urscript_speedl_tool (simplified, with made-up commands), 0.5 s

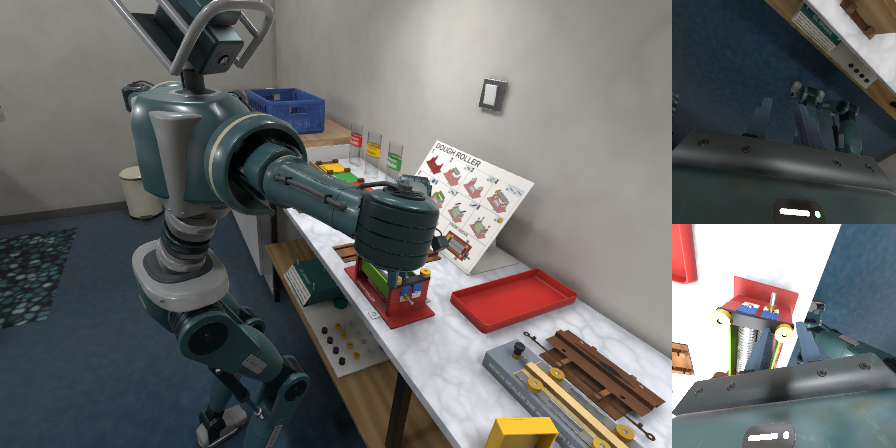R 157 480 646, -2 100 0, -61 -1 -79, 34. L -314 422 1195, 0 100 0, 73 0 -69, 34. Base. Camera 597, 2 48 88, 100 -4 0

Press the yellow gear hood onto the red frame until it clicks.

right: speedl(in_tool([0.030, 0.015, -0.049, 0.00, 0.01, 0.08]), a=5)
right: rq_move(89)
left: speedl(in_tool([0.000, 0.000, 0.000, 0.00, 0.00, 0.00]), a=5)
left: rq_move(176)
set_base([0.000, 0.000, 0.000])
